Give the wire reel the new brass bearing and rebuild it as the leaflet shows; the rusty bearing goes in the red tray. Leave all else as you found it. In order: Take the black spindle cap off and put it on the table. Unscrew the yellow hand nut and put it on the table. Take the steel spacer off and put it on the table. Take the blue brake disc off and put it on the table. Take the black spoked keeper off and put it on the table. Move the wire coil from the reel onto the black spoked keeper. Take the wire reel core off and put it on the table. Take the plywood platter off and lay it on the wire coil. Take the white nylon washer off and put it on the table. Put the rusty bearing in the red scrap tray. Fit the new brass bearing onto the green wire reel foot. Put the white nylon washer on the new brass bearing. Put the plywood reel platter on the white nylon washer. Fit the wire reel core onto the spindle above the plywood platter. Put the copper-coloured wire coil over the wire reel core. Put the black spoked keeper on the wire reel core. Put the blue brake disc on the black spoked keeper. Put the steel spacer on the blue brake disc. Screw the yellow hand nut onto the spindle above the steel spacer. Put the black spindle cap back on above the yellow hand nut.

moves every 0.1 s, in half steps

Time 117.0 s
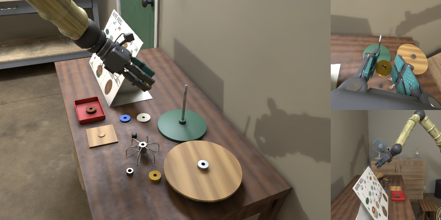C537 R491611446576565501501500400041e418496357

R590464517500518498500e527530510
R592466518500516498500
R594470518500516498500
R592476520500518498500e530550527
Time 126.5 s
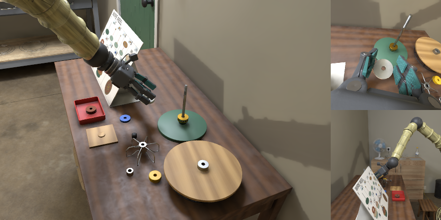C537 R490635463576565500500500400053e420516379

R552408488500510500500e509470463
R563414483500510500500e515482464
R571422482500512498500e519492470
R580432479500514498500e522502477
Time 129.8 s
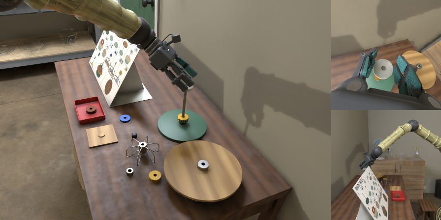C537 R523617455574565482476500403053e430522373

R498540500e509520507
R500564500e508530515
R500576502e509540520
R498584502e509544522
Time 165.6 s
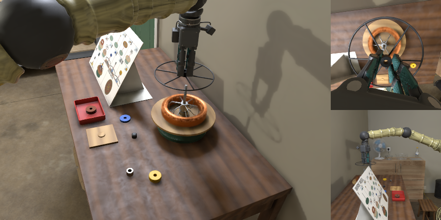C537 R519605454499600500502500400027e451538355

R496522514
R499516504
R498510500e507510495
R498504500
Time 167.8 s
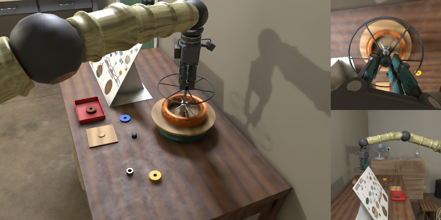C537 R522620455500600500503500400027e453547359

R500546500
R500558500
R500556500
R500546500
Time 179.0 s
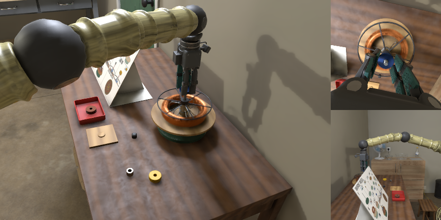C537 R522625456500600500530500404038e454549358

R500554502
R498542500
R498526500502500500520
hold
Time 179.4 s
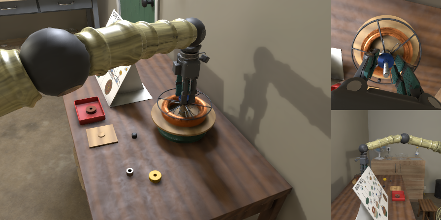C537 R522633456500600500529500404052e455553359

R498500500
hold
hold
hold
R500478500e501496496
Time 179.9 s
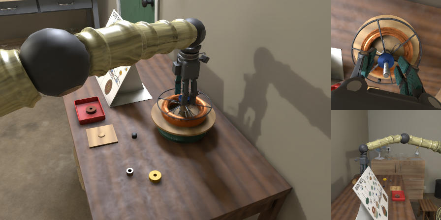C537 R522633456500600500530501404058e455553358

R500454500e499486496
R498430500e494474499
R493420495498500500480e491464495
R478434472
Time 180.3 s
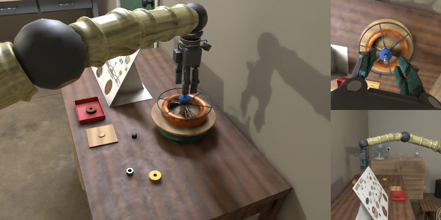C537 R522619455500600500529500404055e454548357

R460456446
R446482425
R441504419
R438520416e512460389
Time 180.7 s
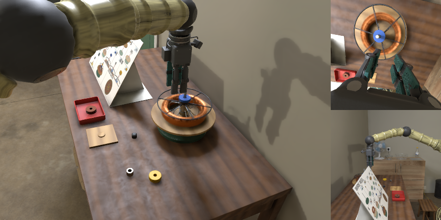C537 R511615440500600500529500404038e456533336

R438526416500502502500e512472395
R440530416e506476404
R439536418e505482412
R439542420e504490416
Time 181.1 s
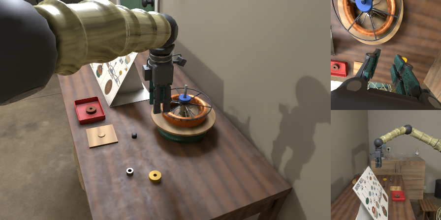C537 R498621422501600500529500404038e458527315

R441548423e503496424
R444556425e504504432
R447562432e505510438
R453570436
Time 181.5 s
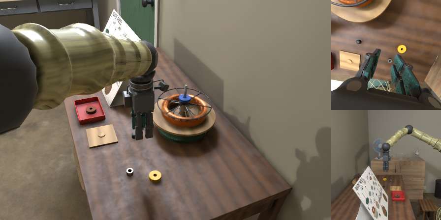C537 R486633405500600500529500404038e459527299

R458576443
R468584457
R478586470500502500500e513528496
R488568484e512526504
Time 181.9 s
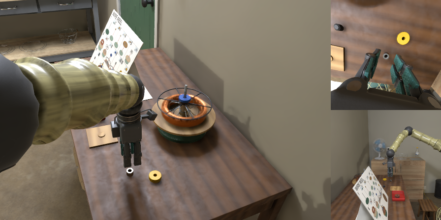C537 R479652395500600500528500404038e461532294

R495540495e509518507
R498516500
R498504502
hold
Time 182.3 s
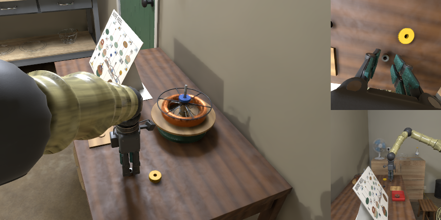C537 R478657395500600500528500404038e462534295

hold
R500498500
hold
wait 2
R500516502
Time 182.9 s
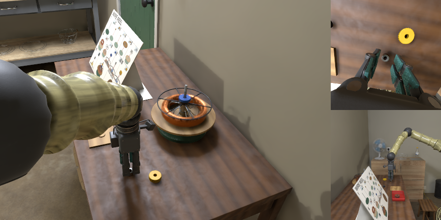C537 R478657395500600500528500404038e462534295

R500530502
R500532502
R500522502
R498510500
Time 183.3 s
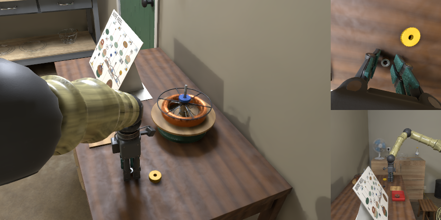C537 R479664395500600500528500404038e463536298

hold
hold
R500500500500500500473
hold
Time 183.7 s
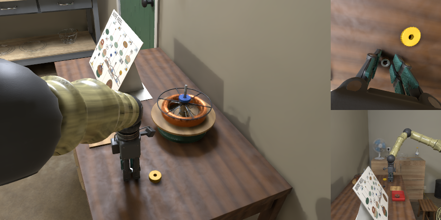C537 R479664395500600500528500404024e463537298

hold
hold
hold
R498498500500500500492
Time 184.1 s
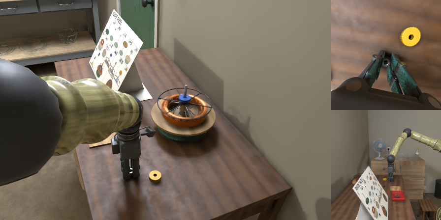C537 R479664395500600500528500404018e463537298

hold
hold
hold
R500480502
R501456504
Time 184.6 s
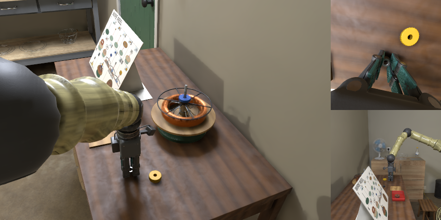C537 R479661395500600500528500404018e463536297

R505426509500498500500e488478482
R512408518e486474484
R520404531498496500500e488472500
R526408540498494500500
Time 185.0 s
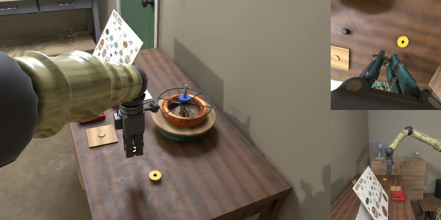C537 R482641400500600500530500405018e460530295

R533414551500492500500
R538420556500492500500
R544428561500492500500
R547434568500492500500e498498556
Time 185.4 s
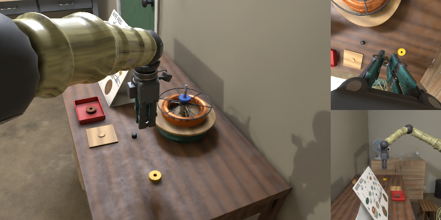C537 R491624413499600500536500407018e458526303

R548440572500490498500e499504564
R550446572500490498500
R552450574500490498500
R553456579500490498500
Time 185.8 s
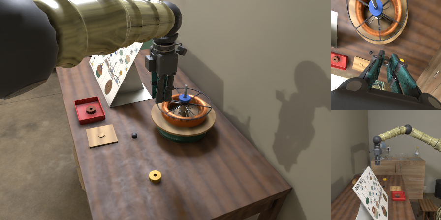C537 R503612429499600500543500410018e457527319

R555462581500490498500
R555468581502488498500
R557476581502488498500e491544600
R555486577500490498500e488556605
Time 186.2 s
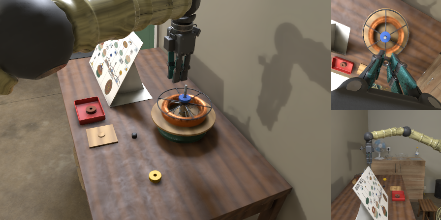C537 R515606447498600500551501414018e455534341

R542506561501492496500
R527522538501494496500
R514520516
R503514505
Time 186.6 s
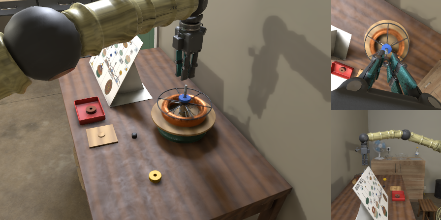C537 R520609455500600500554500416018e453543355

R498512500
R498508500
hold
hold
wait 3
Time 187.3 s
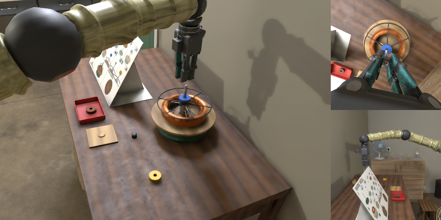C537 R520611455500600500554500416018e453544355

R508514503
R513528506
R509532507
R504526503
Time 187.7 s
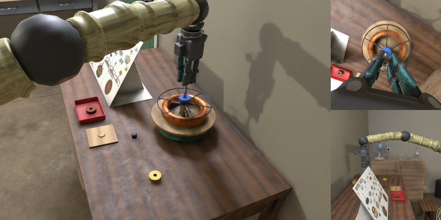C537 R522616456500600500554500416018e453548358

R500518500
R498512500
hold
R500502500
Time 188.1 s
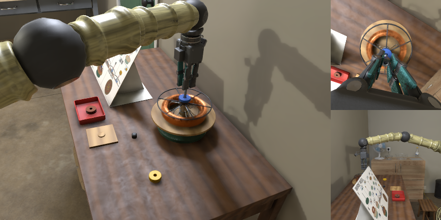C537 R522619456500600500554500416018e454549357

hold
hold
R498512500
R498528500
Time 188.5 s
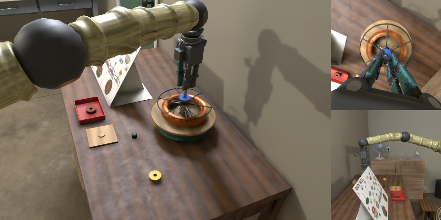C537 R522620456500600500554500416018e454549357

R500542500
R500546500
R498534502
R498518500500500500520
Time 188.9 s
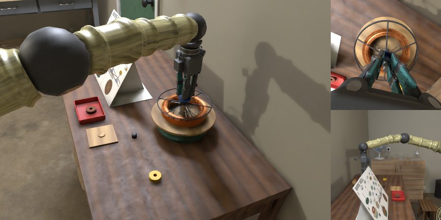C537 R522629456500600500554500416018e455553358

hold
hold
hold
hold
hold
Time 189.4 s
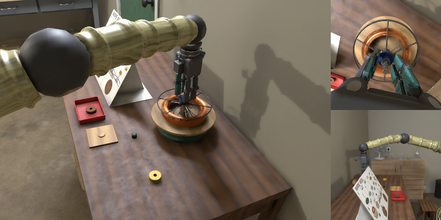C537 R522630456500600500554500416038e455553358

R500480502
R500460502
R498436500e495480495
R495424491500502500514
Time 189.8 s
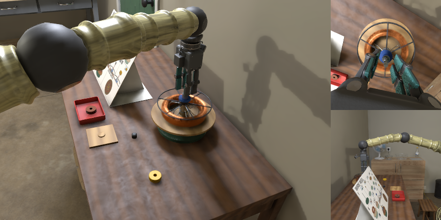C537 R522622456500600500554500416038e454550357

R485438461500506500500
R474462431500508500500
R467484410500510500500
R463502406500512502500e519454386
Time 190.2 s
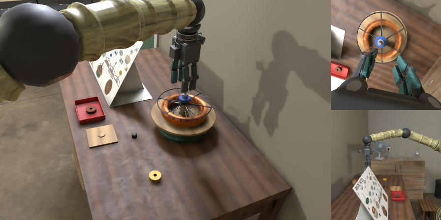C537 R518613443501600500549500413052e457537340

R463516406500512502500e516468389
R465524408500512502500e511476397
R465532408498512502500e508484404
R464538412498512502500
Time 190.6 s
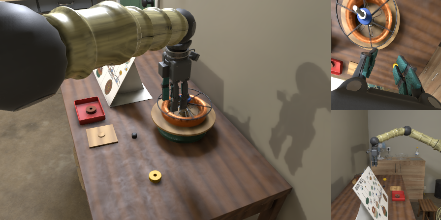C537 R510618422501600500541500409052e459531317

R466546416500510502500
R468552418500510502500
R471560423500510502500
R474568431498510502500e509520441
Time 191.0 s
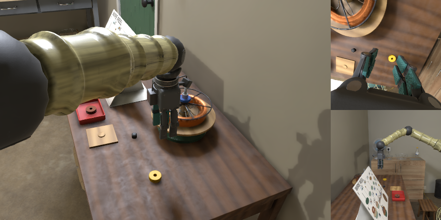C537 R503629404500600501533501406052e460531299

R476576442498508502500
R479584452500506500500
R485588465500504500500
R491582480
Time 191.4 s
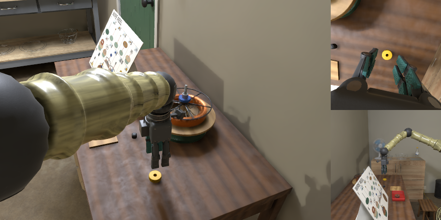C537 R499648393500600500529500404052e463536292

R495562491e511528506
R496538497e508520503
R498516500
hold
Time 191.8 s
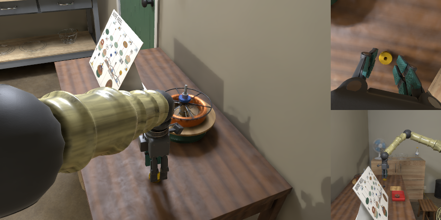C537 R499658392500600500528500404052e464540293

hold
R498498500
hold
hold
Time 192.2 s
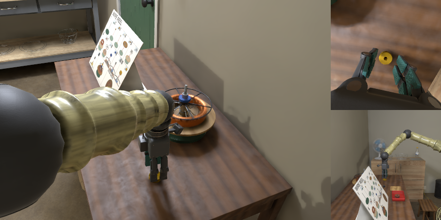C537 R499657392500600500528500404052e464540293

hold
R498514500
R498528498
R500528500
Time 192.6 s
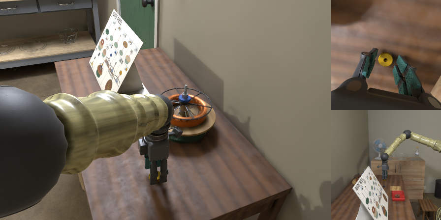C537 R498661392500600500528500404052e465541294

R500520500
R498510500
hold
hold
R500500500500500500474
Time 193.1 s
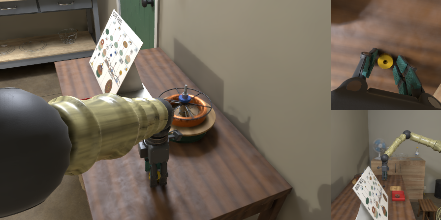C537 R498663392500600500528500404052e465542295

hold
hold
R498498502
hold
